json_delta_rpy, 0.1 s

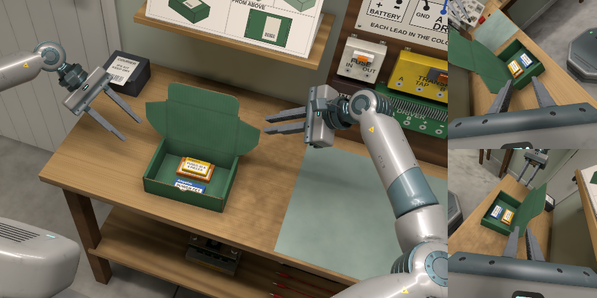R 705 -181 1007, 13 76 -64, 90 19 40, 18. L 645 172 909, 0 -74 -68, -87 34 -36, 50. Base. Camera -79 -297 1869, 61 18 -78, 34 -94 5

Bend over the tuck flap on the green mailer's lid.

{"right": {"position": {"x": 4.8, "y": 2.5, "z": 3.3}, "rotation": {"roll": 0.8, "pitch": 0.9, "yaw": -0.5}, "grip": 0.11}, "left": {"position": {"x": 7.2, "y": 3.5, "z": -0.8}, "rotation": {"roll": -2.0, "pitch": 3.2, "yaw": 2.0}, "grip": 0.40}}
